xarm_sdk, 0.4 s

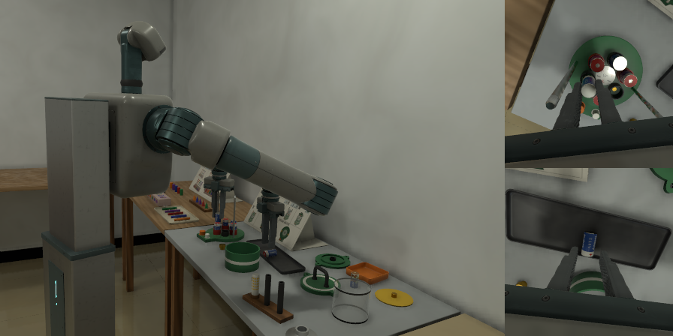R 535 -156 823, 0 0 -100, -28 -96 0, 40. L 560 175 849, 0 0 -100, 38 -93 0, 25. Base. Camera -546 -1138 1348, 70 70 -16, 71 -70 4
right.set_servo_cartesian([535.4, -156.3, 823.4, 179.8, 0.1, -16.1])
right.set_gripper_position(265)
left.set_servo_cartesian([560.4, 174.9, 848.9, 179.9, 0.1, 22.2])
left.set_gripper_position(165)
base.move(0.0, 0.0, 0.0)

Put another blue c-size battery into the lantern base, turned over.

right.set_servo_cartesian([534.2, -156.3, 820.6, 185.3, 0.0, -16.6])
right.set_gripper_position(205)
left.set_servo_cartesian([559.4, 176.0, 844.9, 179.9, 0.1, 22.2])
left.set_gripper_position(0)
